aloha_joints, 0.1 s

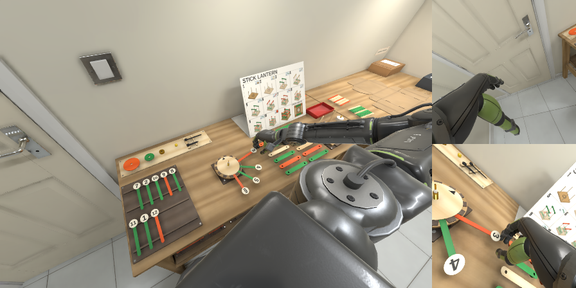R joints 83 108 -121 110 42 -17 45, 310 -526 30, 6 -1 -100, 99 -15 6, 18, tips 15 30 124, 23 63 125, 6 63 125, -10 40 66, -22 39 59. L joints -24 74 69 113 86 -100 8, 323 491 345, 0 0 -100, -100 0 0, 96, tips 15 12 123, 21 -106 124, 4 -106 125, -13 -107 122, -28 -104 102. Torso joints 444. Base. Head -41 48. Camera 79 -53 605, 51 -44 -74, -66 -75 0
[-0.416, 1.284, 1.206, 1.979, 1.494, -1.742, 0.141, 1.00, 0.015, 0.012, 0.123, 0.021, -0.106, 0.124, 0.004, -0.106, 0.125, -0.013, -0.107, 0.122, -0.028, -0.104, 0.102, 1.445, 1.880, -2.117, 1.923, 0.734, -0.298, 0.786, 0.19, 0.015, 0.030, 0.124, 0.023, 0.063, 0.125, 0.006, 0.063, 0.125, -0.010, 0.040, 0.066, -0.022, 0.039, 0.059, 0.444, 0.000, 0.000, 0.000, -0.717, 0.837]

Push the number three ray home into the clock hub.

[-0.416, 1.284, 1.206, 1.977, 1.494, -1.742, 0.139, 1.00, 0.015, 0.012, 0.123, 0.021, -0.106, 0.124, 0.004, -0.106, 0.125, -0.013, -0.107, 0.122, -0.028, -0.104, 0.102, 1.499, 1.916, -2.169, 1.964, 0.668, -0.340, 0.850, 0.19, 0.015, 0.030, 0.125, 0.025, 0.063, 0.126, 0.006, 0.063, 0.125, -0.010, 0.040, 0.066, -0.021, 0.039, 0.060, 0.444, 0.000, 0.000, 0.000, -0.716, 0.837]
